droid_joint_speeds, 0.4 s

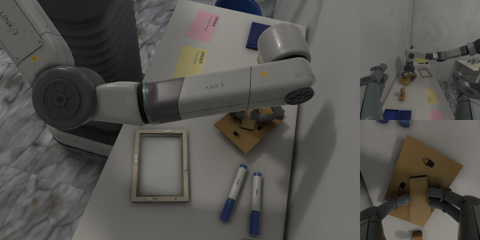R joints 58 33 -42 73 -128 100 25, 624 -249 27, -2 0 -100, -100 5 2, 31, tips 0 -25 130, 12 21 130, -12 24 131. L joints 43 35 -12 104 121 -77 44, 573 118 326, -5 -100 -7, -100 5 7, 126, tips 0 75 145, 12 -74 147, -12 -74 147. Torso joints 236. Camera 547 -648 646, -12 48 -87, 96 28 2

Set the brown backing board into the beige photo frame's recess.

[-0.17, 0.46, 0.09, 0.47, 0.26, 0.06, -0.57, 0.87, 0.000, 0.000, 0.000, 0.000, 0.000, 0.000, 0.000, 0.000, 0.000, 0.00, 0.00, 0.00, 0.00, 0.00, 0.00, 0.00, 0.00, 0.000, 0.000, 0.000, 0.000, 0.000, 0.000, 0.000, 0.000, 0.000, -0.001]
